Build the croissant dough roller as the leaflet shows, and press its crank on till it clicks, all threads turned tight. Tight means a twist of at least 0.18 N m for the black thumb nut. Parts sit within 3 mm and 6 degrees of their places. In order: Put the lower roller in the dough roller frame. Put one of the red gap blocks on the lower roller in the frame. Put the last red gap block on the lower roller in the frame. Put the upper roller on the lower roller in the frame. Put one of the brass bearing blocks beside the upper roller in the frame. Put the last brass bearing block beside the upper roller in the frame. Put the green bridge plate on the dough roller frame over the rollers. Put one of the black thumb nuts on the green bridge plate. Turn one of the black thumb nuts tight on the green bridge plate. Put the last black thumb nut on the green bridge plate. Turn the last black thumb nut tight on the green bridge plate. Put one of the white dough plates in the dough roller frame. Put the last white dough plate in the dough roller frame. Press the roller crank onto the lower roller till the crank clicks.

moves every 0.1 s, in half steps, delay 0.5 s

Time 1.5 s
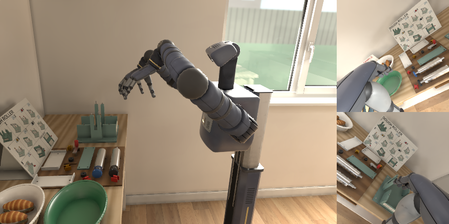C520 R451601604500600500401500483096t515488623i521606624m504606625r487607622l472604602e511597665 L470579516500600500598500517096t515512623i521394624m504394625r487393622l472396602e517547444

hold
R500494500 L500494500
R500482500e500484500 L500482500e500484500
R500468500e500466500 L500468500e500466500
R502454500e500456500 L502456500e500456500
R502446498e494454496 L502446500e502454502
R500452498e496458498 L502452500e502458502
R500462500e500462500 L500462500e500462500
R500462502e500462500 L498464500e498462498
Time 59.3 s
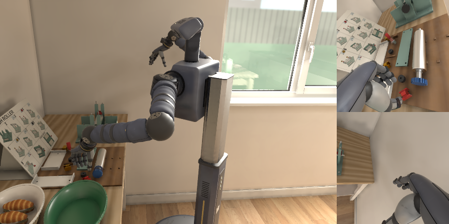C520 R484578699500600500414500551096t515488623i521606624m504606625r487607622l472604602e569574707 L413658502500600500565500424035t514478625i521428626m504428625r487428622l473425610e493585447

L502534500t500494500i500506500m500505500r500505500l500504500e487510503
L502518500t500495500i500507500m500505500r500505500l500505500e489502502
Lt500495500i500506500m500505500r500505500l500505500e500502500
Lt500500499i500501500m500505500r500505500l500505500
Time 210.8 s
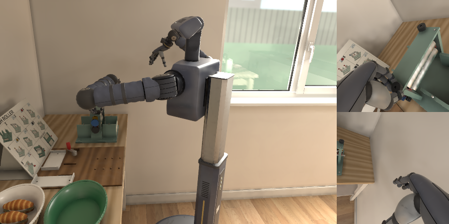C520 R484578698500600500414500551096t515488623i521606624m504606625r487607622l472604602e570574707 L402633608500600499587500451012t526467624i521434626m504446623r488443622l472441610e415585514

hold
R497502503 L500498508t482468483
hold
hold
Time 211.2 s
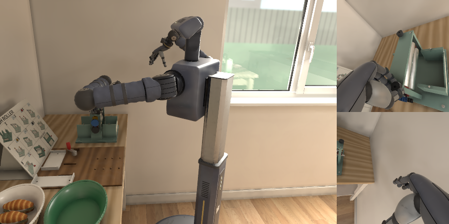C520 R484578698500600500414500551096t515488623i521606624m504606625r487607622l472604602e570574707 L401633608500600499571500430009t529465623i519433626m504448622r488443622l472441610e416584511

L499500504500500500500
hold
L499500504
Lm501499501
L498500502500500500500
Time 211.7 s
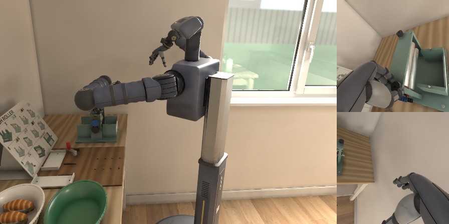C520 R484578698500600500414500551096t515488623i521606624m504606625r487607622l472604602e570574707 L401633608499600499571500430009t528465623i519433626m504448622r488443622l472441610e416584511

hold
hold
hold
R498500500 Lt487470485i501527489m500498501
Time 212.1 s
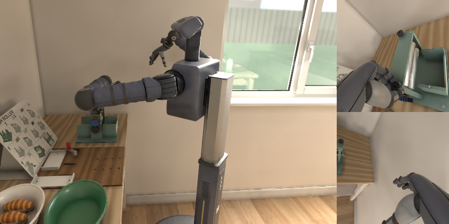C520 R484578699500600500414500551096t515488623i521606624m504606625r487607622l472604602e570574707 L402633608499600499572500430009t528464623i519433626m504447623r488443622l472441610e416584510

L499500504500504498500t494487496i501512497m500499501
L498498508502506498500t500501500i500499500m500499500
L498496508502506498500t500502500i500498500m500498500r500498500l500498500
Lt499502500i499497500m500496500r500496500l500496500
Lt498503500i499496500m500494501r500495500l500495500
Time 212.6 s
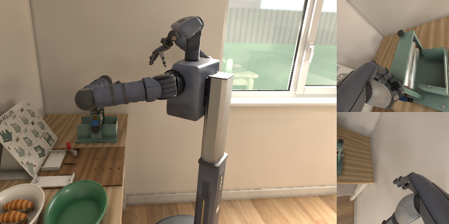C520 R484578699500600500414500551096t515488623i521606624m504606625r487607622l472604602e570574707 L402633608499600499572500431009t528464623i519433626m504447623r488443622l472441610e416584511

Lt492509501i500494500m499483502r500490500l501491500
Lt490510501i502498500m500480503r500490500l500491500
Lt487509501i502502500m500481502l500492500
Lt491502500m501495501
